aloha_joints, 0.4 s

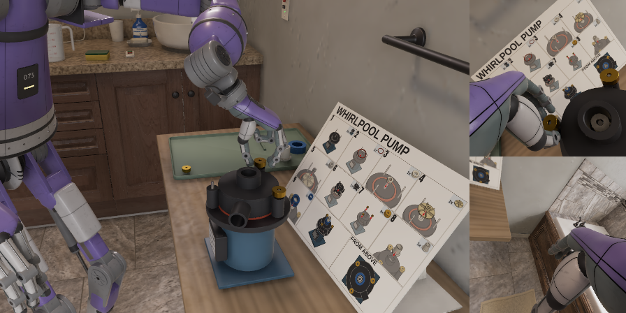R joints 17 27 25 130 36 -94 1, 392 -344 222, 0 0 -100, 100 0 0, 96, tips 15 -12 123, 21 106 124, 4 106 125, -13 107 122. L joints 104 34 -102 104 44 -87 111, 534 131 203, 0 -1 -100, -84 -55 1, 29, tips 15 -25 124, 24 -68 126, 6 -69 125, -10 -40 65. Torso joints 469. Base. Camera 828 -571 596, -40 80 -45, 89 45 1
[1.814, 0.593, -1.784, 1.807, 0.777, -1.511, 1.933, 0.30, 0.015, -0.025, 0.124, 0.024, -0.068, 0.126, 0.006, -0.069, 0.125, -0.010, -0.040, 0.065, 0.289, 0.477, 0.430, 2.277, 0.632, -1.648, 0.016, 1.00, 0.015, -0.012, 0.123, 0.021, 0.106, 0.124, 0.004, 0.106, 0.125, -0.013, 0.107, 0.122, 0.469, 0.000, 0.000, 0.000]

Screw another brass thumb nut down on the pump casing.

[1.791, 0.317, -1.722, 1.375, 1.118, -1.893, 2.555, 0.29, 0.015, -0.025, 0.124, 0.024, -0.068, 0.126, 0.006, -0.068, 0.125, -0.010, -0.040, 0.066, 0.289, 0.478, 0.431, 2.277, 0.633, -1.648, 0.016, 1.00, 0.015, -0.012, 0.123, 0.021, 0.106, 0.124, 0.004, 0.106, 0.125, -0.013, 0.107, 0.122, 0.469, 0.000, 0.000, 0.000]
